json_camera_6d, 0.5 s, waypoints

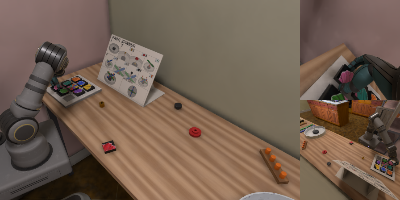R -528 -75 1229, -2 80 60, -73 -42 54, 48, tips 12 8 104, 18 68 105, 4 69 105. Base. Camera 1556, 2 -80 -60
{"arm": {"position": [-0.528, -0.075, 1.229], "rotation": [-0.682, 0.423, -0.597, -0.731, -0.420, 0.538], "gripper": 0.048, "thumb": [0.012, 0.008, 0.104], "index": [0.018, 0.068, 0.105], "middle": [0.004, 0.069, 0.105]}, "base": [0.000, 0.000, 0.000]}

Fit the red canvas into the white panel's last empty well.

{"arm": {"position": [-0.520, -0.089, 1.208], "rotation": [-0.688, 0.419, -0.592, -0.725, -0.423, 0.543], "gripper": 0.051, "thumb": [0.012, 0.007, 0.104], "index": [0.018, 0.070, 0.105], "middle": [0.004, 0.070, 0.105]}, "base": [0.000, 0.000, 0.000]}
